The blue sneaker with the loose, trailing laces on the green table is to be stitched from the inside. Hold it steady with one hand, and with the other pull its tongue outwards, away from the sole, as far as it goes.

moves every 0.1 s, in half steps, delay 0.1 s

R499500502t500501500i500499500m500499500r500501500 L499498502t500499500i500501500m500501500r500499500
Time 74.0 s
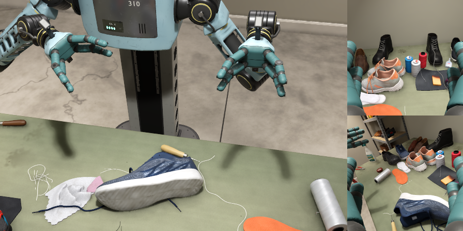C545 R444648445573507432433529431112t519434631i519566631m481566631r481434631e353690517 L539642419476507403403507524112t519566631i519434631m481434631r481566631e560706507

R499506498499496504500t500512500i500488500m500488500r500512500 L494502507497506495500t500488500i500512500m500512500r500488500
R497514489497492511500 L487510515494514486500i500512500m500512500r500488500
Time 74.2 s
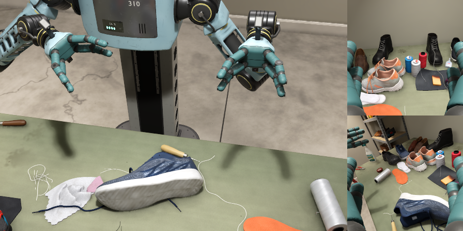C545 R444649445573507432434529431109t519438632i519563632m481563632r481437632e353690517 L539642419475507403404508525110t519563631i519437631m481437631r481563631e560706507

R494528479496484520500t500511500i500489500m500489500r500511500 L475522526491528474500t500489500i500511500m500511500r500489500
R492538470494480527500t500502500i500500499m500500499r500500499 L464530535488538465500t500489500i500511500m500511500r500489500
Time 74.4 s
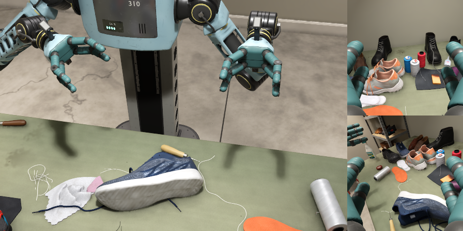C545 R443651443575510435435525428092t519446631i519554632m481554632r481446632e352688517 L538644421470507405406514531093t519554631i519445631m481445631r481555631e559707510

R490548464494474534500t500508500i500488501m500488501r500512501 L453538544484546456500t500489500i500511500m500511500r500489500
R492552458492472539500t500504500i500496500m500496500r500504500 L445544552481552451500t500489500i500511500m500511500r500489500
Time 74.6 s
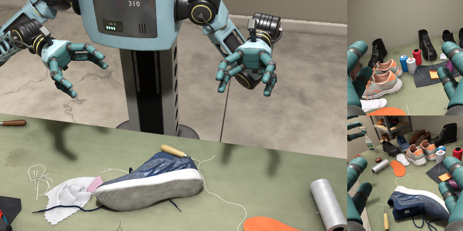C545 R443654441578515439437519425091t519447632i519554631m481554631r481446631e351687517 L535646423462507408411523539084t519549631i519449631m481449631r481551631e559708512

R492556456492470541500 L441548557480556448500t500489500i500511500m500511500r500489500
R494558457492468541500t500506500i500492500m500492500r500508500 L438550559481558446500t500489500i500511500m500511500r500489500
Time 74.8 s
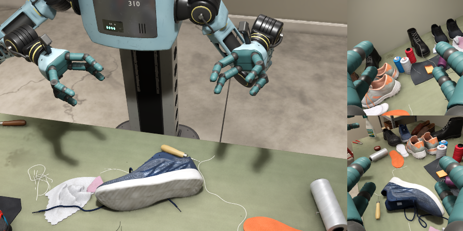C545 R442660436581525447444508418081t519451632i519549632m481549632r481451632e351684513 L529651429446509416426542552067t519541631i519457631m481457631r481543631e558709518

R494560457492468541500t500515500i500477499m500477499r500523499 L439550557481560446500t500489500i500511500m500511500r500489500
R496562457491468543500t500504500i500494500m500494500r500506500 L440552555481560444500t500488500i500511500m500511500r500489500
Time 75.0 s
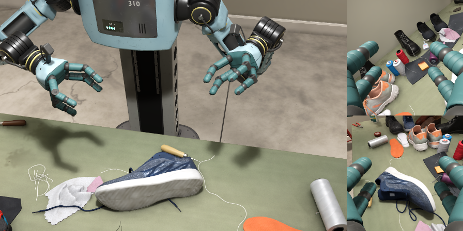C545 R442665433582534454451500413068t519457632i519542632m481542632r481458632e353683510 L523655434435514425443556560054t519534631i519464632m481464632r481536632e558710520

R498562458491468543500t500494499i500507499m500507499r500493499 L443554552481560444500t500489500i500512500m500512500r500488500
R500564458491468543500 L444556548481560444500t500494500i500507500m500507500r500493500
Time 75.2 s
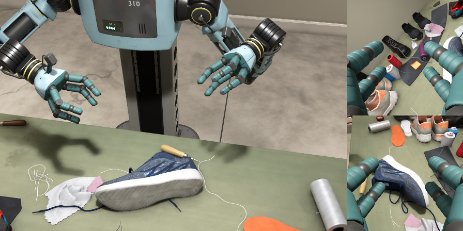C545 R442670430582541459458494409061t519460632i519537632m481537632r481463632e354682507 L519659438428519433458565564044t519528632i519468632m481468632r481532632e558709520

R504566459491468543500 L447558545483560447500t500497499i500506499m500506499r500494499
R506568460491468543500 L447560543483560447500t500497499i500504499m500504499r500496499
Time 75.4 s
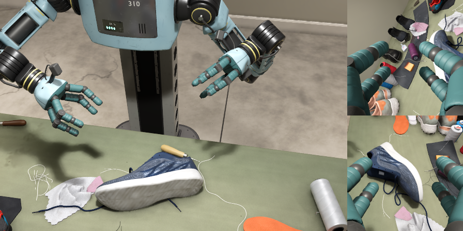C545 R442677425579552468471486405079t519452631i519547631m481547631r481453631e359680501 L513665443420530448486575565034t519524631i519474631m481474631r481526631e561707520

R510570461491470543500i500502500m500502500r500498500 L449562539481560446500t500494499i500509498m500509498r500491498
R512572462491470543500 L450566535481558444500t500498499i500504499m500504499r500496499
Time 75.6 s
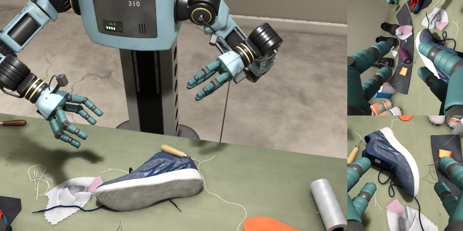C545 R442683422575561474483480403080t519452631i519548631m481548631r481452631e363678496 L509671446418540460509579561028t519521631i519477631m481477631r481523631e563705519

R515574465491470543500 L453568532481558444500t500502500i500500501m500500501r500500501
R517576465491470543500 L454572528481558444500t500503501i500498501m500498501r500502501
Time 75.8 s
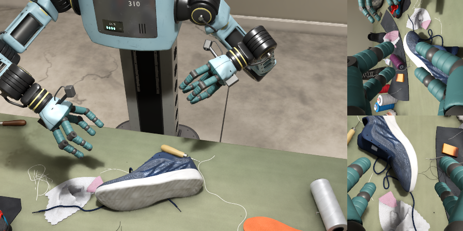C545 R443688419570567478491478403081t519452631i519549631m481549631r481451631e365677494 L506675448419549469526579555025t519520630i519479630m481479630r481521630e565704518

R520576468492470541500 L460572523482556449500
R521572471491472537500 L463570518483552451500i500499500m500499500r500501500
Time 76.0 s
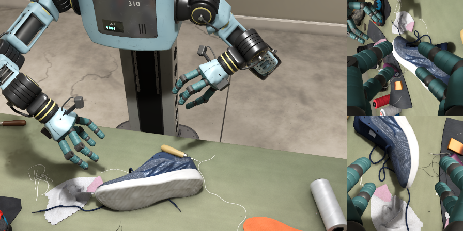C545 R445697415561577484506475403081t519452631i519549631m481549631r481451631e373674488 L501684451425563482552575541029t519523631i519478631m481478631r481522631e570698513

R521562477493476531500 L471562514485542460500
R517550484494482525500 L478550510489534467500
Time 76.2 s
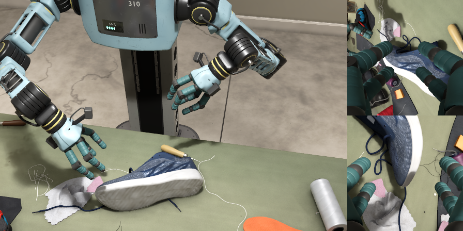C545 R446702413556581486515474405081t519452631i519549631m481549631r481451631e376674486 L499688452430570487564570532029t519523631i519477631m481477631r481523631e571696512

R511532491495490517500 L487534509492522479500
R505516497497496510500
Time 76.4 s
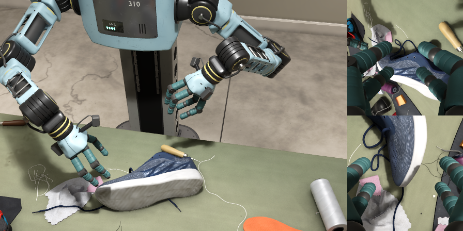C545 R448707412550586488522474406081t519452631i519549631m481549631r481451631e382672484 L497694453436577492574564522030t519523631i519477631m481477631r481523631e573692508

hold
hold
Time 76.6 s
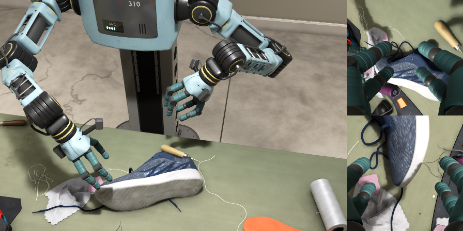C545 R448707411549586488523474406081t519452631i519549631m481549631r481451631e383672483 L497694453437578492575563520030t519523631i519477631m481477631r481523631e574692508

L498498501
hold
hold
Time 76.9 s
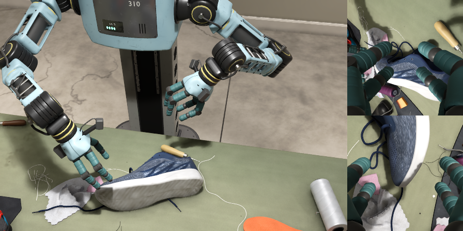C545 R448707411549587488523474406081t519452631i519549631m481549631r481451631e383672483 L497694453437577492575563520030t519523631i519477631m481477631r481523631e574692508

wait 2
R499498504 L496498505
R498498506
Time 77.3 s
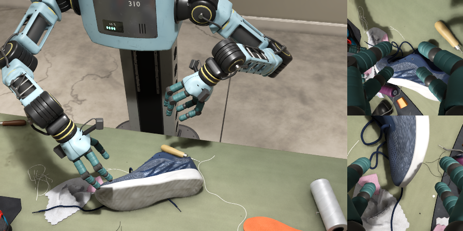C545 R448707411549586488523474406081t519452631i519549631m481549631r481451631e383672483 L497694453437577492575563520030t519523631i519477631m481477631r481523631e574692507

hold
hold
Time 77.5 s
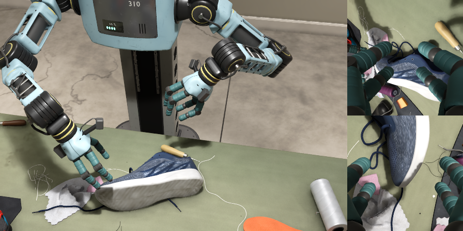C545 R448707412549586488523474406081t519452631i519549631m481549631r481451631e382672483 L497694454437577492575563520030t519523631i519477631m481477631r481523631e574692508

hold
R499502502
R507516498 L498506501499504496500
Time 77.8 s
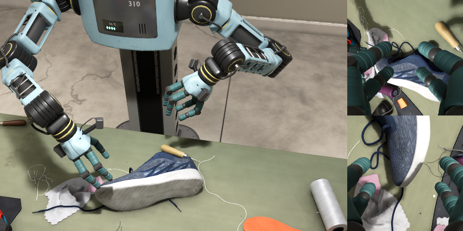C545 R448707412549586488523474406081t519452631i519549631m481549631r481451631e382672483 L497694454437577492575563520030t519523631i519477631m481477631r481523631e574692508

R518536495500498500500 L498516499498506493500
R530556492 L499526498497510491500
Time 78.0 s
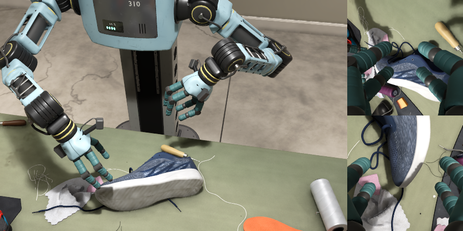C545 R449708412549586488523474406081t519452631i519549631m481549631r481451631e383672483 L497695454437578492575563520030t519523631i519477631m481477631r481523631e574691507

R534566489 L499534496495512488500
R534562491 L497536495496514486500
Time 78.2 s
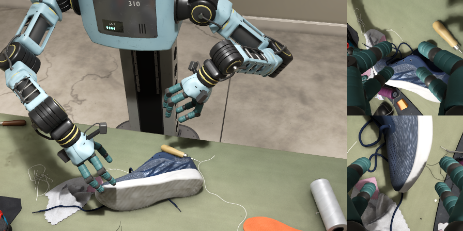C545 R452714411549587489524474406081t519452631i519549631m481549631r481451631e387675483 L497697453440580494578560516030t519523631i519477631m481477631r481523631e574691506

R529552494t500506501i500496500m500496500r500504500 L497538495496514486500
R521538498 L495540494496514486500
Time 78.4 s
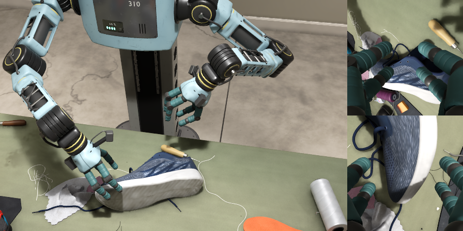C545 R455719410549587489524474406081t519452631i519549631m481549631r481451631e391676483 L497701452443582495581557512030t519523631i519477631m481477631r481523631e574690505

R515526498t500506500i500496500m500496500r500504500 L495540494496514486500
R508514500t500504500i500496500m500496500r500505500 L496542493494514486500e493504483
